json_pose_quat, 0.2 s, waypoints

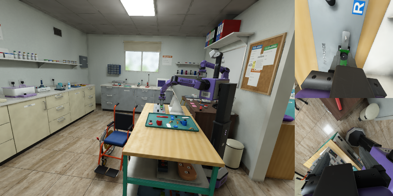R 361 -200 461, 0 0 -100, -94 -35 0, 94. L 555 374 60, 0 0 -100, -68 -73 0, 23. Base. Camera -731 1505 523, 81 -55 -22, -55 -83 5
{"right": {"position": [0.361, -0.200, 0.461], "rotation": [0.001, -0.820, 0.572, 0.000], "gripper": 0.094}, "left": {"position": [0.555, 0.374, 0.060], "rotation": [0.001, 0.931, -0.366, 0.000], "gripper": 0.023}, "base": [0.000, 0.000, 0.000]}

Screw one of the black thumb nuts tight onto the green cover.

{"left": {"position": [0.554, 0.374, 0.060], "rotation": [-0.001, 0.752, -0.659, 0.004], "gripper": 0.000}}
